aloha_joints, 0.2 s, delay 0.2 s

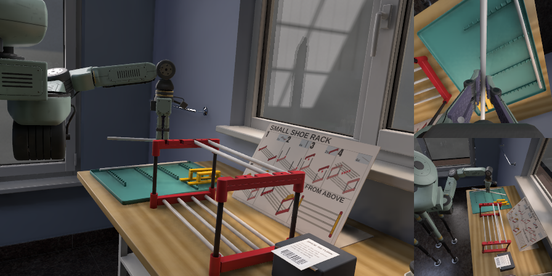R joints -79 106 76 99 72 100 4, 663 217 971, 0 0 -100, 47 88 0, 10. Torso joints 615. Base. Camera 94 -875 1200, 57 81 -18, 82 -56 7
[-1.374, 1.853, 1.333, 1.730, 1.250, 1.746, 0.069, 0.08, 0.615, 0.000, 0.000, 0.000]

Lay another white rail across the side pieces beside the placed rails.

[-1.295, 1.922, 1.203, 1.801, 1.128, 1.812, 0.140, 0.00, 0.615, 0.000, 0.000, 0.000]
